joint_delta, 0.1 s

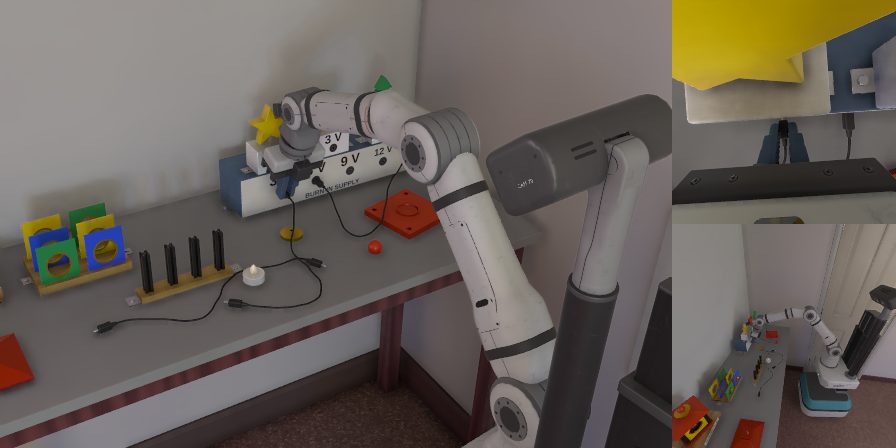R joints 3 36 73 -1 50 3, 762 -42 789, 34 -3 -94, -10 -100 0, 11. Torso joints 216. Camera -496 824 1696, 66 -52 -54, -61 -79 2

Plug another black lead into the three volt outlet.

R501513481500493499489
